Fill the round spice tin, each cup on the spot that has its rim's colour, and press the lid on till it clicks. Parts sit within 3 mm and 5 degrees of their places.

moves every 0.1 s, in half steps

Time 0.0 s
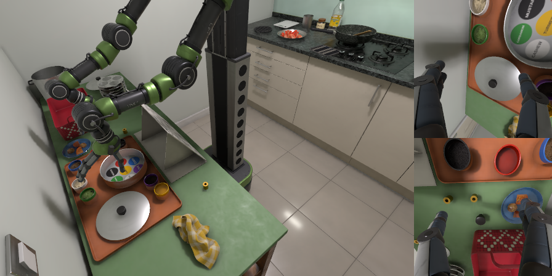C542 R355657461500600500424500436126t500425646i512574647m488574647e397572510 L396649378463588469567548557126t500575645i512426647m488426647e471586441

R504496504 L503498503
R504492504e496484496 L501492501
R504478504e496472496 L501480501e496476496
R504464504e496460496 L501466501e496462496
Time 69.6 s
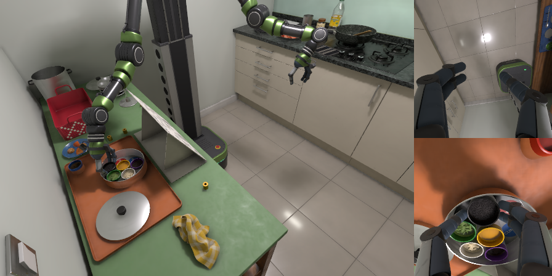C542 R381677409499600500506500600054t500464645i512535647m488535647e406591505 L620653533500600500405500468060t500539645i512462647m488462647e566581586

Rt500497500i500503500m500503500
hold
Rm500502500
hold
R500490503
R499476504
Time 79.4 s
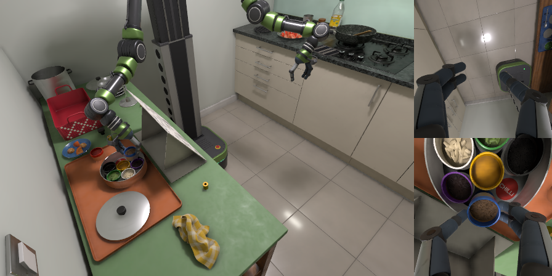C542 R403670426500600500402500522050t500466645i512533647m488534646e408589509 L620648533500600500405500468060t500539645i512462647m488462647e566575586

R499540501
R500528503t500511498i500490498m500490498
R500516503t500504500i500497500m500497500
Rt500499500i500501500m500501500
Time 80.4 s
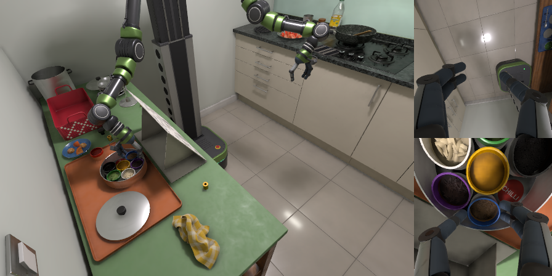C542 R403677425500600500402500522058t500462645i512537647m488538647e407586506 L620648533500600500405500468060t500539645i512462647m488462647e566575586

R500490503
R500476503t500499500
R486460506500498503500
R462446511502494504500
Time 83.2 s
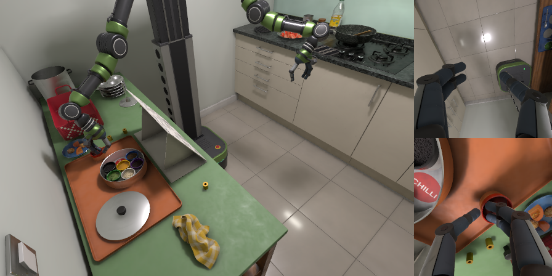C542 R363677435486599500401486499009t500487646i512512647m488513647e391579502 L620648533500600500405500468060t500539645i512462647m488462647e566575586

Rt500505500i500495500m500495500
R500498503t500505500i500495500m500495500
Rt500501500i500499500m500499500
Rt500506497i500495498m500496498
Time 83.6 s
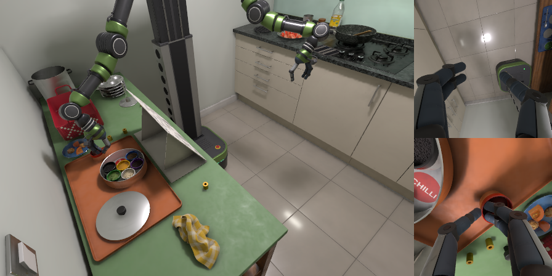C542 R363677435486599500401486499003t500490646i512510647m488510647e390578502 L620648533500600500405500468060t500539645i512462647m488462647e566575586

Rt500511494i500491496m500492496
Rt500515492i500488494m500488494
R500494503m500489495
R500482503i500488494m500489495
R503466503499498499500t500513494i500488495
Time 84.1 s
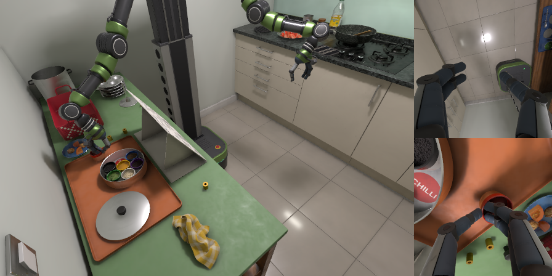C542 R363677435486599500401486499000t500491644i512509646m488509646e391579502 L620648533500600500405500468060t500539645i512462647m488462647e566575586

R514440500499490499500
R527422498500480500500
R541428494500470500500
R551446493500462500500
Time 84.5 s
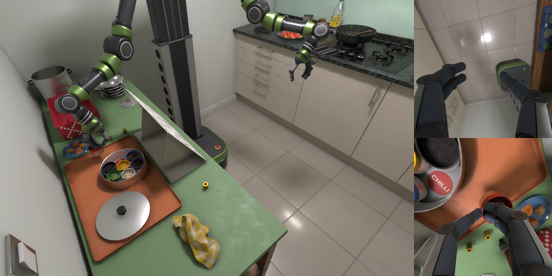C542 R366666435486599498401486490000t500491645i512509647m488509646e395584507 L620648533500600500405500468060t500539645i512462647m488462647e566575586

R555468491500456500500
R556480490500456500500
R556490490500456500500
R556494490500456500500
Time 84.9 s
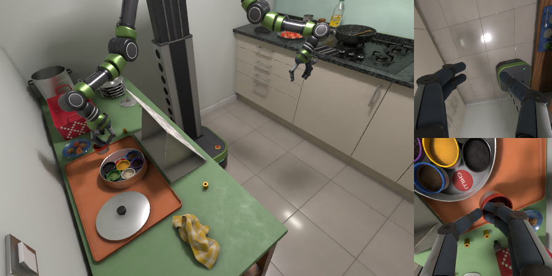C542 R376662432487599495407486465000t500491645i512509647m488509646e400585507 L620648533500600500405500468060t500539645i512462647m488462647e566575586

R558498491500456500500
R556498490500456500500
R556498490500456500500
R552498491500458500500
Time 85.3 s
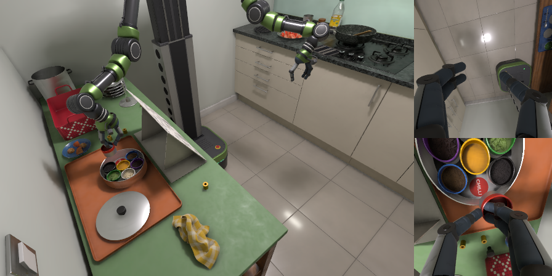C542 R385662430489599492420486442000t500491645i512509647m488509646e404585505 L620648533500600500405500468060t500539645i512462647m488462647e566575586

R542498493501466499500
R530500498500476500500
R514502500
R507506501
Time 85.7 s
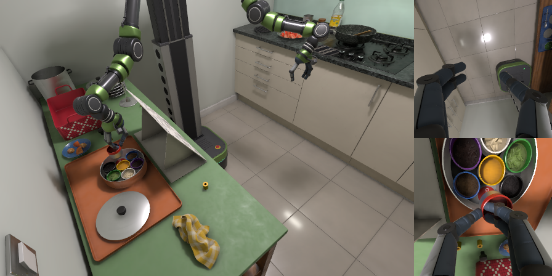C542 R391662429490599490430486430000t500491645i512509647m488509646e407585503 L620648533500600500405500468060t500539645i512462647m488462647e566575586

hold
hold
Ri500487494
R500498503
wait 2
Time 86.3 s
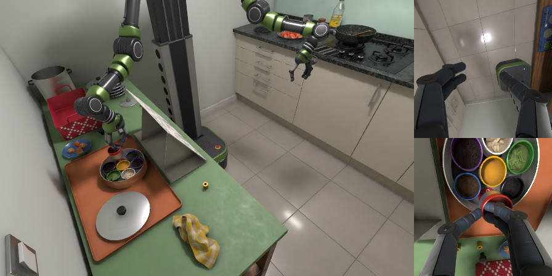C542 R392663428490599490431486429000t500491645i512509647m488509646e407584503 L620648533500600500405500468060t500539645i512462647m488462647e566575586

R500502503
R500510503500498500500
R500526503
R500542503
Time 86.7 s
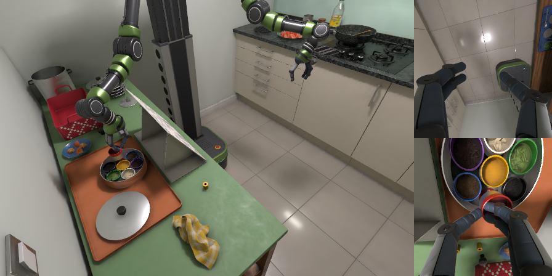C542 R392666429491599490431486429000t500491645i512509647m488509646e407584502 L620648533500600500405500468060t500539645i512462647m488462647e566575586

R500552503
R499552501
R499540501
R499526504
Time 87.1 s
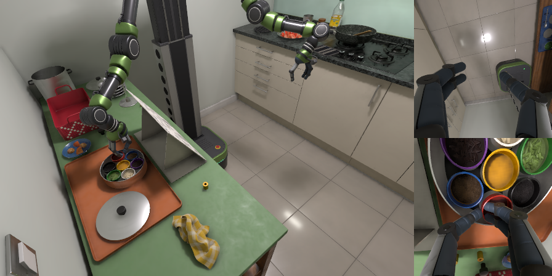C542 R392675428491599490431486429000t500491645i512509646m488509646e405580497 L620648533500600500405500468060t500539645i512462647m488462647e566575586

R499514504
R500506506t500509496i500490495m500491496
R500500503t500503499i500496499m500497499
Rt500499500i500501500m500501500
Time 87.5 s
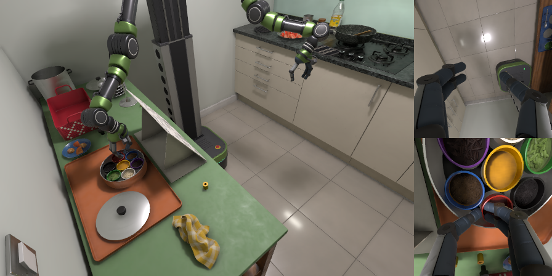C542 R392676429491599490431486429002t500490645i512509647m488509646e405578496 L620648533500600500405500468060t500539645i512462647m488462647e566575586

Rt500498500i500502500m500502500
Rt500497500i500504500m500503500
R500498503m500503500
hold
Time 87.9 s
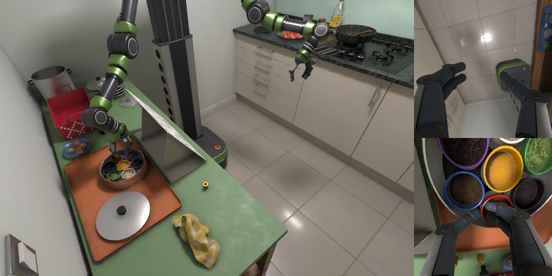C542 R392676428490599490431486429008t500487645i512513647m488512646e405578495 L620648533500600500405500468060t500539645i512462647m488462647e566575586

Rt500499500
Rt500499500
hold
Rt500498500
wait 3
R499484504500504500500
R494468503500508500500
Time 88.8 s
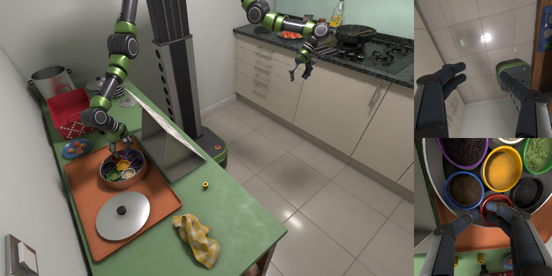C542 R392676428491599490431486429010t500486645i512514647m488513647e405578496 L620648533500600500405500468060t500539645i512462647m488462647e566575586

R485456505500518497500
R475452504501530496500t500495501i500505500m500505500
R468458503501538496500t500487501i500513500m500513500
R463466501501542496500t500484500i500516500m500516500
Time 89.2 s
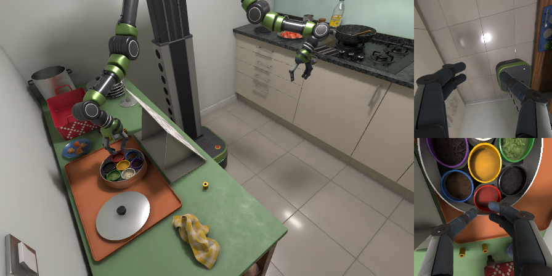C542 R387668429491599492419488442026t500478646i512521647m488520647e404582500 L620648533500600500405499468060t500539645i512462647m488462647e566575586

R463474501501544496500t500488500
R463478501500544494500
R463482501500544494500
R462484503500544494500
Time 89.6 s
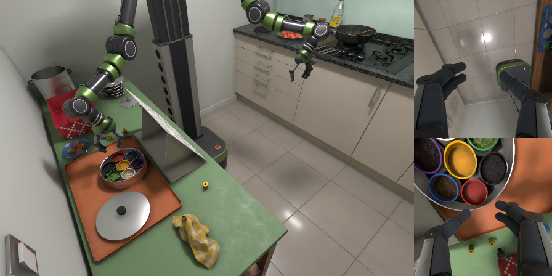C542 R381665428492600495407491465044t500469646i512530647m488530647e400582502 L620648533500600500405500468060t500539645i512462647m488462647e566575586

R462486503500544494500
R462488503501544496500
R463490501501544496500
R463490501501544496500
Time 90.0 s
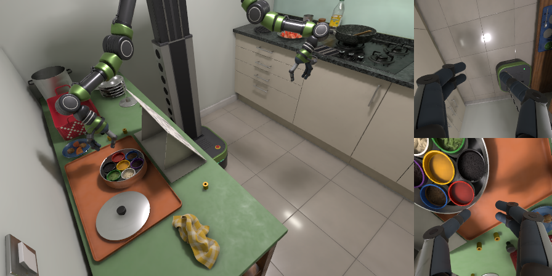C542 R375663428494600498401494491044t500469646i512530647m488530647e396581503 L620648533500600500405500468060t500539645i512462647m488462647e566575586

R463490501500544494500
R462490503500544494500
R463490504500544494500
R463490504501544496500
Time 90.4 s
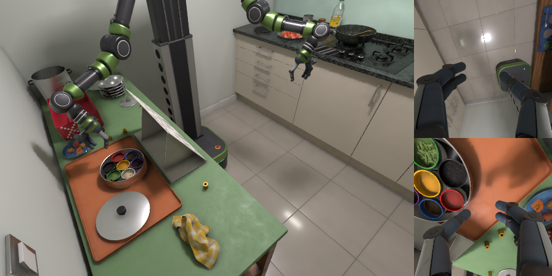C542 R368662428497600499401497517044t500469646i512530647m488530647e393581504 L620648533500600500405500468060t500539645i512462647m488462647e566575586

R465492503501542496500
R465492503501540496500
R472492501500532497500
R480494504500524497500
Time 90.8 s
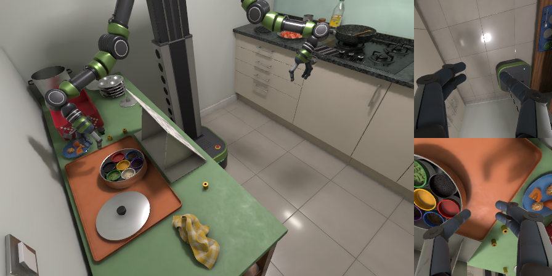C542 R363661428500600501407499537044t500469646i512530647m488530647e390581506 L620648533500600500405500468060t500539645i512462647m488462647e566575586

hold
hold
hold
hold
B504500500
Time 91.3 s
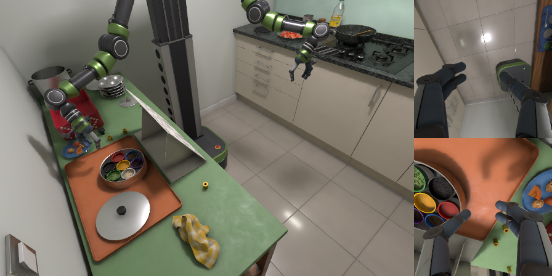C542 R362661428500600501409500542044t500469646i512530647m488530647e390581506 L620648533500600500405500468060t500539645i512462647m488462647e566575586

B510501500
R500498500 B518501500
B525502499
B533502499
